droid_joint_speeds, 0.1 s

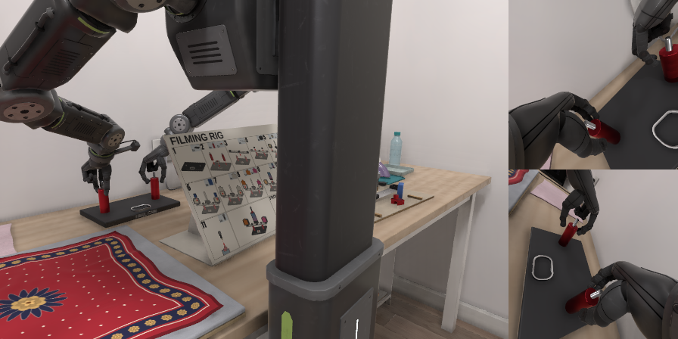R joints 71 28 -110 65 93 -21 -11, 597 -109 81, -1 0 -100, 69 72 -1, 32, tips 12 17 105, 20 61 105, 6 61 105, -8 33 55, -18 33 50. L joints 58 22 -90 76 27 -54 71, 587 62 84, 0 0 -100, -100 6 0, 31, tips 13 -18 104, 20 -61 105, 5 -62 106, -8 -34 55, -18 -33 50. Torso joints 841. Base. Camera -361 460 356, 66 -72 -22, -74 -67 1

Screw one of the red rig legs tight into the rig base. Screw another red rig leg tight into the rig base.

[-0.44, -0.41, 1.18, -1.10, 0.65, -1.54, -2.69, 0.70, -0.001, 0.029, 0.000, 0.000, -0.025, 0.000, 0.000, -0.020, 0.000, 0.000, 0.000, 0.000, 0.000, 0.000, 0.000, -0.13, -0.46, 0.26, -0.38, -0.25, -1.03, 1.09, 0.71, 0.002, -0.035, 0.000, -0.010, 0.032, -0.001, 0.000, 0.029, 0.000, 0.000, 0.000, 0.000, 0.000, 0.000, 0.000, -0.005, 0.000, 0.000, 0.00]
